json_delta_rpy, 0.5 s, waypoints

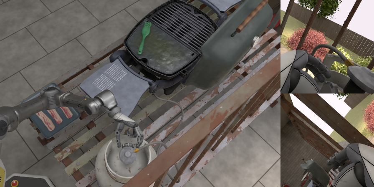R 482 -45 675, 0 100 -7, 100 0 0, 104, tips 9 -10 133, 25 112 135, 7 113 135, -11 113 131. L 646 263 413, 10 -90 -43, -99 -5 -11, 65, tips 12 -10 134, 26 -91 135, 7 -92 135, -11 -44 71. Camera 659 -198 1747, 1 48 -88, 100 7 6

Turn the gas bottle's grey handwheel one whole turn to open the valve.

{"right": {"position": {"x": -0.3, "y": -0.1, "z": 0.1}, "rotation": {"roll": 0.0, "pitch": 0.1, "yaw": 0.0}}, "left": {"position": {"x": -4.7, "y": -0.1, "z": -3.5}, "rotation": {"roll": 1.9, "pitch": -39.1, "yaw": -0.8}, "grip": 0.55, "thumb": {"thumb_x": 1.0, "thumb_y": -6.0, "thumb_z": 0.0}, "index": {"index_x": -1.0, "index_y": 6.0, "index_z": 0.0}, "middle": {"middle_x": 0.0, "middle_y": 5.0, "middle_z": 0.0}, "ring": {"ring_x": 0.0, "ring_y": -0.2, "ring_z": -0.4}}}
